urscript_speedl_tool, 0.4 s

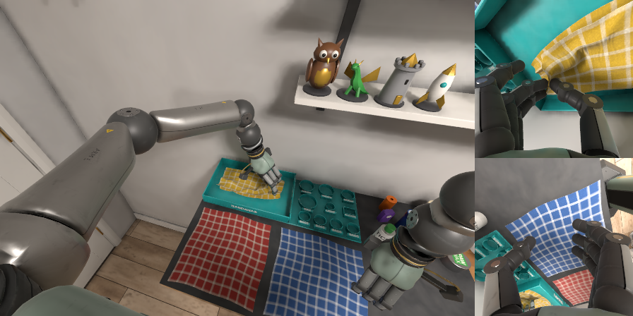R 312 534 150, -1 100 -2, -64 -3 -77, 54, tips 0 -37 145, 23 35 147, 0 35 147, -23 35 147. L 116 599 494, 35 93 -7, -60 28 75, 0, tips 0 2 141, 23 -49 147, 0 -15 140, -23 -17 146. Base. Camera 651, 0 69 72, 100 0 0

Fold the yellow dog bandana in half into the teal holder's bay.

speedl(in_tool([0.001, 0.000, 0.000, 0.00, 0.00, 0.00]), a=5) # right
rq_move(144) # right
set_thumb([0.000, 0.000, 0.000]) # right
set_index([0.000, 0.000, 0.000]) # right
set_middle([0.000, 0.000, 0.000]) # right
set_ring([0.000, 0.000, 0.000]) # right
speedl(in_tool([-0.008, 0.007, -0.004, -0.20, 0.08, 0.37]), a=5) # left
rq_move(255) # left
set_thumb([0.000, 0.000, 0.000]) # left
set_index([0.000, 0.000, 0.000]) # left
set_middle([0.000, 0.000, 0.000]) # left
set_ring([0.000, 0.000, 0.000]) # left
set_base([0.000, 0.000, 0.000])
